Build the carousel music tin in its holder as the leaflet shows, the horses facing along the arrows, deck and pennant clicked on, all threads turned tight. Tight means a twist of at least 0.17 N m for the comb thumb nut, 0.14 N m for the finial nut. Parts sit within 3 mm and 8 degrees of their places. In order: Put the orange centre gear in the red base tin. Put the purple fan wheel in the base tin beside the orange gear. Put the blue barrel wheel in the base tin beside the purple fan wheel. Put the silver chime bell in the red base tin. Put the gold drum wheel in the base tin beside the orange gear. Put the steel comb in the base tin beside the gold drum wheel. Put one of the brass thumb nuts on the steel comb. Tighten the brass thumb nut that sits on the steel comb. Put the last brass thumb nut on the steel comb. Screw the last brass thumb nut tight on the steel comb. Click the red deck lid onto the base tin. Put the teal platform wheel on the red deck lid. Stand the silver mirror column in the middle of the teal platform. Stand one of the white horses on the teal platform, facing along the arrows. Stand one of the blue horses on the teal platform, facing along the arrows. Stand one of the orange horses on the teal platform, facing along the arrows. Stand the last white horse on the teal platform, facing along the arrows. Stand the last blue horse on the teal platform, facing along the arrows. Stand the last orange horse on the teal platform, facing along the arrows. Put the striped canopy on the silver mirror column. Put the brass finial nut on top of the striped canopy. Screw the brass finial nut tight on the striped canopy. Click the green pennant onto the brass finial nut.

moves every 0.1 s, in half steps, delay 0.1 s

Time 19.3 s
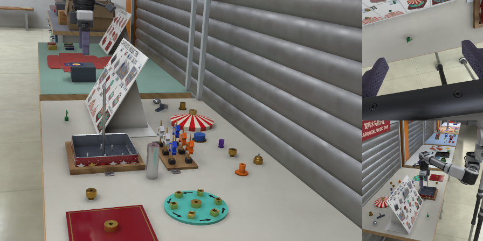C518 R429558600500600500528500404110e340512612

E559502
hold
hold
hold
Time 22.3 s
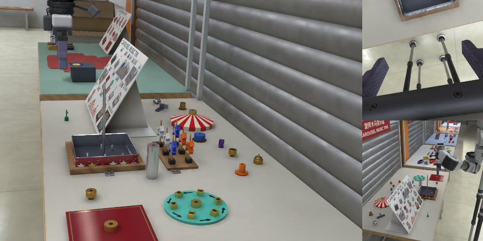C518 R429555534501600500528500404110e376498607

R593510496504498487500
R610516495505498483460
R616520494505500483460
R618526495505500483466
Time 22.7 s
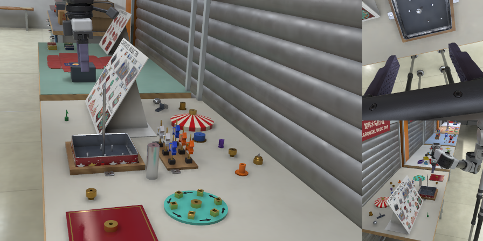C518 R446557533508600503529500404070e386498604

R619530493503500482500
R617534493503502482500
R615536492505502483500
R613540491505502483500
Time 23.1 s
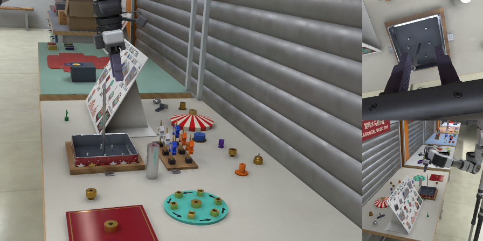C518 R469563532519598505529500404036e400501599

R612544489505502483500
R612548489503502484500
R610550488503500484500
R607552490505500483500
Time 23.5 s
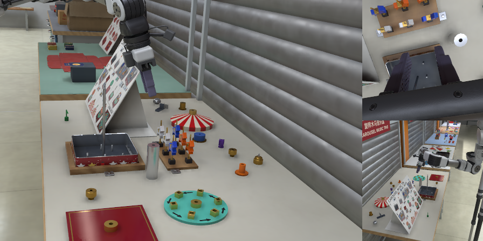C518 R491572530529595508528500404036e413506591

R605554489505500483500
R605556489503502482500
R605558489503502484500
R605560489504500485500
